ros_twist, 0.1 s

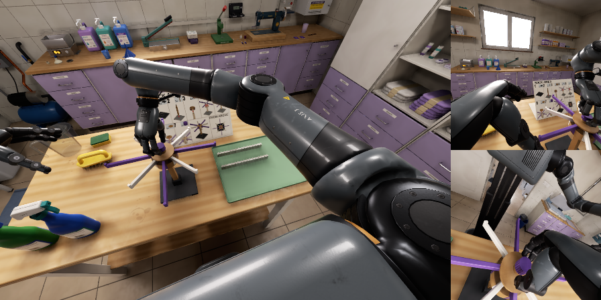R 541 69 287, -1 1 -100, -89 46 1, 40, tips 17 18 123, 26 75 124, 6 75 125, -13 40 67. L 539 333 378, 7 -69 -72, -99 7 -16, 96, tips 17 13 122, 29 -106 123, 6 -107 125, -18 -107 121. Base. Head -20 52. Camera 121 -26 717, 58 -21 -78, -34 -94 0

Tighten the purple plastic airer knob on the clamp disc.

right_twist: {linear: {x: -0.009, y: -0.002, z: 0.003}, angular: {x: 0.00, y: -0.03, z: -0.04}}
right_gripper: {position: 0.034}
right_thumb: {thumb_x: 0.000, thumb_y: 0.024, thumb_z: 0.000}
right_index: {index_x: -0.004, index_y: -0.029, index_z: 0.000}
right_middle: {middle_x: 0.000, middle_y: -0.025, middle_z: 0.000}
right_ring: {ring_x: 0.000, ring_y: 0.000, ring_z: 0.000}
left_twist: {linear: {x: 0.000, y: 0.000, z: 0.000}, angular: {x: 0.00, y: 0.00, z: 0.00}}
left_gripper: {position: 0.096}
left_thumb: {thumb_x: 0.000, thumb_y: 0.000, thumb_z: 0.000}
left_index: {index_x: 0.000, index_y: 0.000, index_z: 0.000}
left_middle: {middle_x: 0.000, middle_y: 0.000, middle_z: 0.000}
left_ring: {ring_x: 0.000, ring_y: 0.000, ring_z: 0.000}
cmd_vel: {linear: {x: 0.000, y: 0.000}, angular: {z: 0.00}}
head: {pan: 0.00, tilt: 0.00}
